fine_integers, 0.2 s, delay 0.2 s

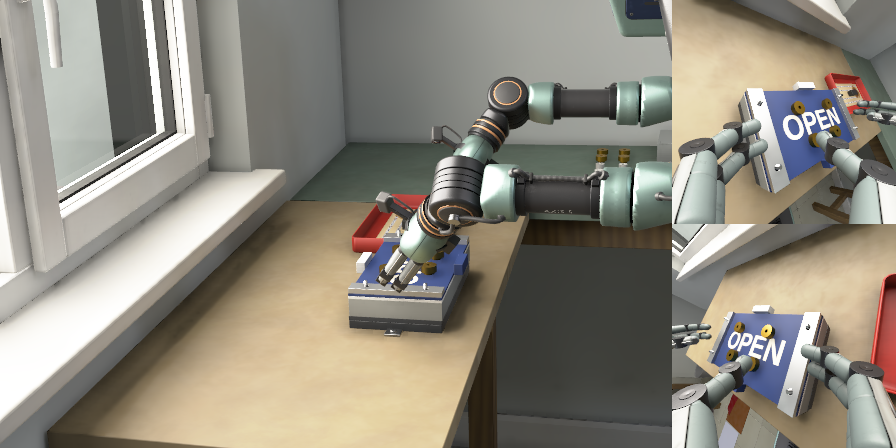R 406 -117 104, 46 60 -66, 34 -80 -49, 56, tips 0 -44 145, 12 26 145, -12 34 146. L 406 126 105, 46 -60 -65, -34 -80 50, 56, tips 0 44 146, 12 -33 146, -12 -25 145. Base. Camera 65 1617 664, 27 -91 -31, -96 -27 -5
40647,-11699,10403,-23986,-2535,-7524,5646,0,-4379,14508,1151,2595,14473,-1152,3359,14629,40565,12601,10527,23931,-2457,7581,5607,0,4433,14567,1152,-3257,14609,-1151,-2512,14474,0,0,0

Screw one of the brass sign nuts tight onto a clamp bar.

40238,-11613,14016,-23963,-2489,-7418,6926,0,-4385,14498,1151,4307,14673,-1151,4286,14634,40265,12384,14105,23992,-2413,7424,6995,0,4450,14545,1152,-4287,14710,-1151,-4320,14706,9,8,-3
